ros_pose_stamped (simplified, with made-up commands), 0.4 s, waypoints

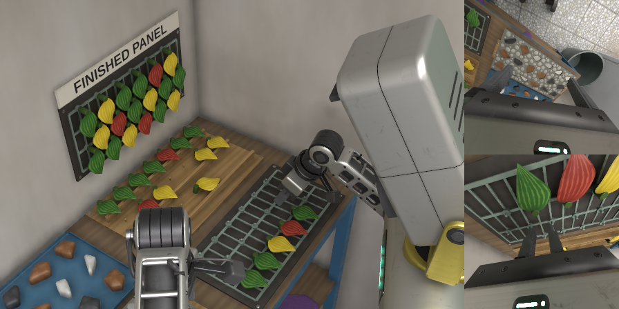R 307 -410 49, 41 -12 -91, 35 94 3, 24. L 385 123 300, 0 0 -100, 0 100 0, 110. Base. Camera 197 544 1042, 18 -72 -67, -97 -23 -1
right_pose: {position: {x: 0.3070, y: -0.4103, z: 0.0494}, orientation: {x: 0.178, y: 0.960, z: -0.022, w: 0.216}}
right_gripper: {position: 0.0239}
left_pose: {position: {x: 0.3849, y: 0.1230, z: 0.2996}, orientation: {x: -0.001, y: 1.000, z: 0.000, w: 0.000}}
left_gripper: {position: 0.1100}
base: {forward: 0.0000, left: 0.0000, turn_left: 0.000}

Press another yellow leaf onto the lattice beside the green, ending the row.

right_pose: {position: {x: 0.4146, y: -0.4288, z: 0.0611}, orientation: {x: -0.048, y: 0.965, z: 0.038, w: 0.254}}
left_pose: {position: {x: 0.3850, y: 0.1229, z: 0.2996}, orientation: {x: -0.001, y: 1.000, z: 0.000, w: 0.000}}
base: {forward: 0.0001, left: 0.0000, turn_left: 0.000}
